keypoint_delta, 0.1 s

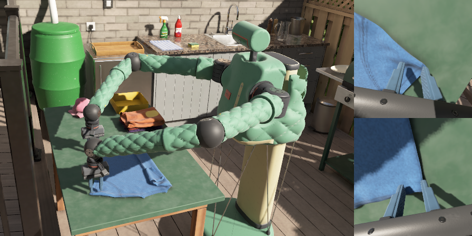R -379 1025 1687, 0 100 0, -91 0 -41, 31. L -296 1022 1339, 0 100 0, -91 0 -41, 32. Base. Camera 1856, 3 44 90, 100 -7 0

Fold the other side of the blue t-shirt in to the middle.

R499511500500500500500499500 L500513500500499499500500499
